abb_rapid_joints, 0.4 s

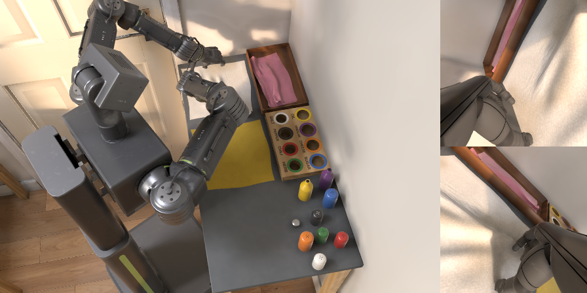R joints 91 -23 -123 72 71 -81 132, 455 152 12, 0 0 -100, 87 -49 0, 33, tips 12 8 104, 12 71 105, 5 36 62, -8 34 56, -18 33 50. L joints 108 55 -144 103 31 -29 55, 553 326 23, 17 33 -93, -87 49 1, 33, tips 13 -8 104, 13 -71 105, 6 -37 63, -8 -34 55, -18 -33 50. Torso joints 688. Base. Camera -51 -666 1311, 27 45 -85, 80 -59 -6
T_ROB_R: MoveAbsJ [91.3,-23.4,-123.4,72.4,71.3,-80.7,132.5], vmax, fine, tool0;
T_ROB_R: g_MoveTo 32.5;
T_ROB_R: Set_thumb [12.3,8.3,104.4];
T_ROB_R: Set_index [12.2,70.5,105.3];
T_ROB_R: Set_middle [5.4,36.4,62.5];
T_ROB_R: Set_ring [-8.3,33.8,55.6];
T_ROB_R: Set_little [-17.6,33.1,49.6];
T_ROB_L: MoveAbsJ [107.6,54.8,-144.1,103.0,31.1,-29.3,55.4], vmax, fine, tool0;
T_ROB_L: g_MoveTo 33.2;
T_ROB_L: Set_thumb [12.6,-8.1,104.4];
T_ROB_L: Set_index [12.6,-70.9,105.2];
T_ROB_L: Set_middle [5.6,-36.9,62.6];
T_ROB_L: Set_ring [-8.0,-33.8,55.2];
T_ROB_L: Set_little [-17.8,-32.8,49.7];
Set_torso [687.8];
Set_base [0.0,0.0,0.0];

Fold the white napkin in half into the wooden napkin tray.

T_ROB_R: MoveAbsJ [91.4,-23.3,-123.5,72.5,71.3,-80.7,132.5], vmax, fine, tool0;
T_ROB_R: g_MoveTo 34.2;
T_ROB_R: Set_thumb [13.2,7.3,104.4];
T_ROB_R: Set_index [12.3,72.6,105.6];
T_ROB_R: Set_middle [5.5,36.4,62.6];
T_ROB_R: Set_ring [-8.3,33.9,54.9];
T_ROB_R: Set_little [-17.4,33.2,49.8];
T_ROB_L: MoveAbsJ [109.3,54.7,-145.6,101.6,37.6,-25.3,53.2], vmax, fine, tool0;
T_ROB_L: g_MoveTo 33.3;
T_ROB_L: Set_thumb [12.8,-8.2,104.4];
T_ROB_L: Set_index [12.7,-71.3,105.3];
T_ROB_L: Set_middle [5.7,-36.9,62.7];
T_ROB_L: Set_ring [-8.1,-33.9,55.2];
T_ROB_L: Set_little [-17.4,-32.9,49.1];
Set_torso [686.2];
